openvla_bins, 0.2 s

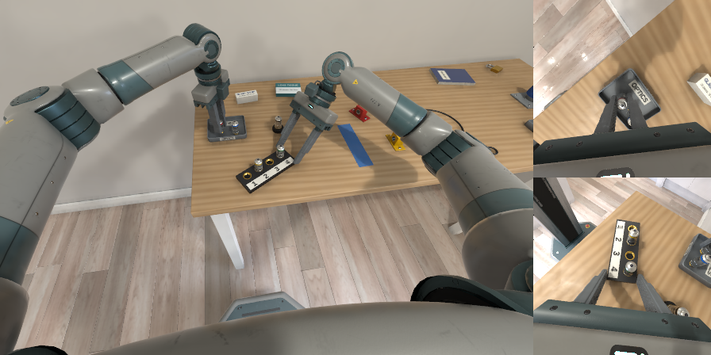R 68 -79 696, -43 75 50, -62 -65 45, 70. L -154 -172 750, 0 57 82, 35 -77 53, 23. Camera 552, 0 -57 -82

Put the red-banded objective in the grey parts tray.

128 128 128 128 128 128 119 128 129 129 128 128 128 0
